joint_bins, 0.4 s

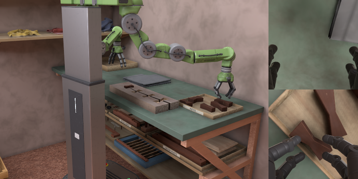R joints 41 33 39 22 142 115 -32, 510 -575 888, 0 0 -100, -68 73 -1, 38, tips 18 -30 146, 18 24 146, -18 25 146, -18 -25 146. L joints 20 -21 86 48 59 -147 129, 460 336 949, 0 0 -100, 0 -100 0, 126, tips 18 74 147, 18 -74 147, -18 -74 147, -18 74 147. Torso joints 729. Base. Camera -1056 -1336 1425, 69 67 -29, 70 -71 1

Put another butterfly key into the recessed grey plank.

127 133 128 119 130 123 80 72 128 130 128 128 131 129 128 131 129 128 125 129 128 128 128 128 128 128 128 255 128 128 128 128 128 128 128 128 128 128 128 128 128 128 128 128
